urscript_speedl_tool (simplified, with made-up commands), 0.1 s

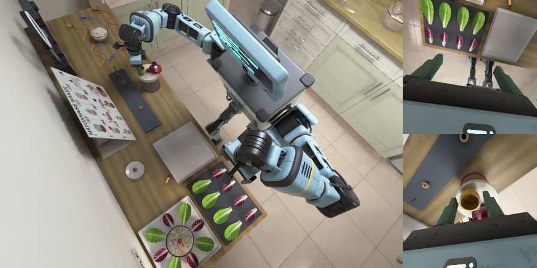R -238 815 698, 1 100 0, -10 0 99, 55. L 177 636 147, 0 100 0, -58 0 81, 110. Base. Camera 1819, 9 92 38, 99 -10 0

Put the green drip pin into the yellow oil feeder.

right: speedl(in_tool([0.000, 0.000, -0.009, 0.00, 0.00, 0.00]), a=5)
right: rq_move(128)
left: speedl(in_tool([0.000, 0.000, 0.000, 0.00, 0.00, 0.00]), a=5)
left: rq_move(0)
set_base([0.000, 0.000, 0.00])
